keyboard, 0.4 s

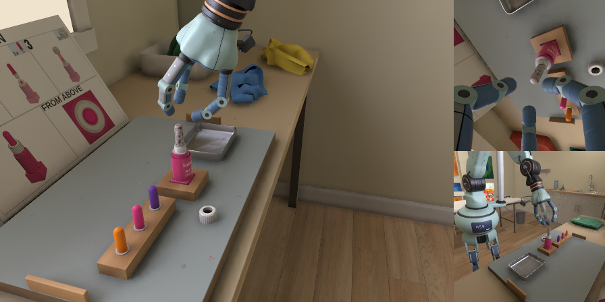R -75 233 556, -43 90 9, 26 22 -94, 36, tips 0 -26 146, 22 13 146, -23 13 146. Base. Camera 417, -1 50 87, 100 2 0

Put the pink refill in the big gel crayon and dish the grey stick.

> a6 f32 x8 thumb 0 5 0 index -4 -3 0 middle 3 -1 0
